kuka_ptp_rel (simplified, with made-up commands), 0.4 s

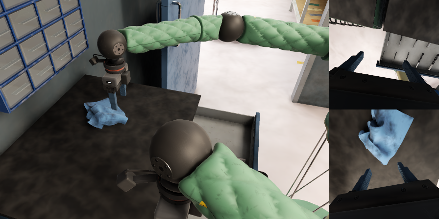R joints 96 -2 -86 52 92 -95 51, 936 208 201, 0 0 -100, 6 -100 0, 74. L joints 139 84 -123 107 99 -104 23, 615 628 273, 0 0 -100, 0 -100 0, 110. Torso joints 653. Camera 565 870 755, 23 -74 -63, -96 -29 1

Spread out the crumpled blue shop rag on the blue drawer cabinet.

R: PTP_REL {A1 -0.64, A2 0.23, A3 -0.86, A4 0.74, A5 -0.14, A6 1.58, A7 39.18}
R: GRIP(68.0)
